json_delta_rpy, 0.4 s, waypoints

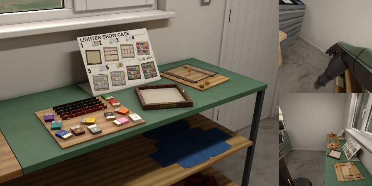R 526 483 326, 0 0 -100, 100 0 0, 115, tips 19 -13 148, 27 125 149, 5 126 150, -16 126 145. Base. Camera 1218 479 629, -46 -79 -40, -86 50 1

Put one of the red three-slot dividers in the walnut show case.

{"arm": {"position": {"x": 1.4, "y": -0.5, "z": -0.5}, "rotation": {"roll": 0.1, "pitch": 0.1, "yaw": 0.0}, "thumb": {"thumb_x": 0.0, "thumb_y": 0.1, "thumb_z": 0.0}}, "base": {"forward": 101.3, "left": -7.3, "turn_left": -8.4}}
